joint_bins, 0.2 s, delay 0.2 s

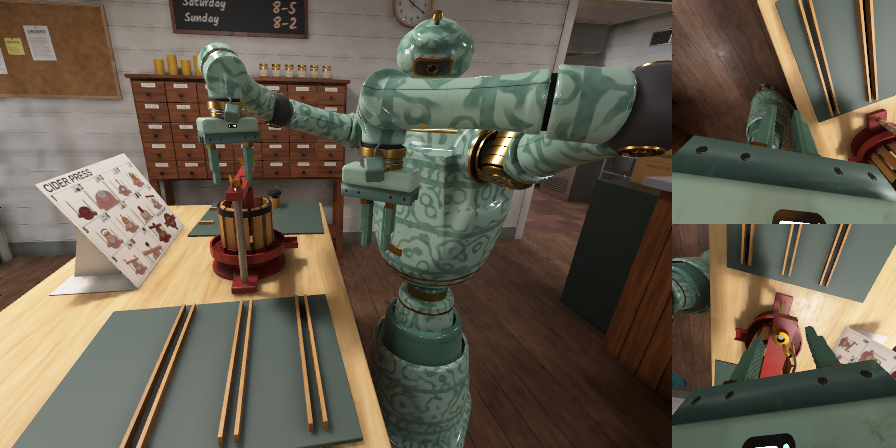R joints 112 13 -82 66 -132 134 89, 560 -77 282, 0 0 -100, 99 10 0, 58. L joints 132 55 -110 119 -104 106 -121, 416 242 228, 1 0 -100, 53 -85 0, 22. Torso joints 296. Base. Camera 726 628 442, -48 -80 -36, -86 51 2

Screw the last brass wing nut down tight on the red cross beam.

127 129 129 129 128 127 130 134 128 128 128 128 128 128 128 51 128 128 128 128
